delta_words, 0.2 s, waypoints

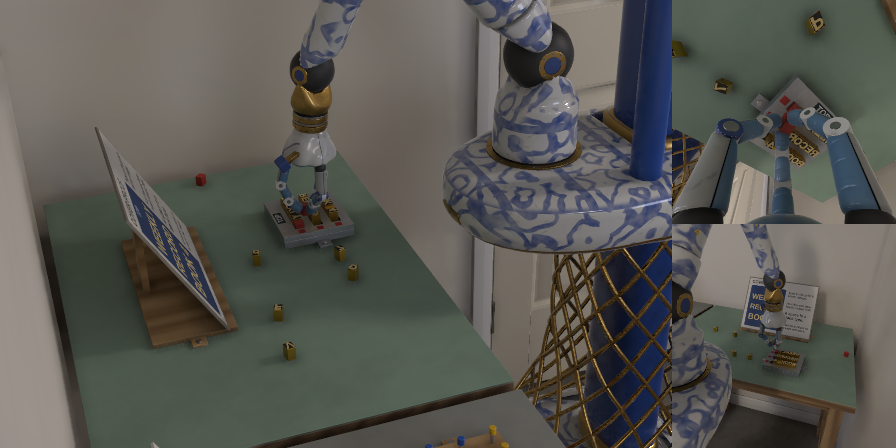R -93 918 1677, -9 100 -1, -52 -4 85, 13, tips 0 -12 145, 14 5 146, -15 6 146. Base. Camera 990, -2 50 87, 100 5 0

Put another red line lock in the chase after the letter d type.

R right 14 down 7 away 6 tipnear 1 cw 11 close 13i494500498m506499498 B500500500
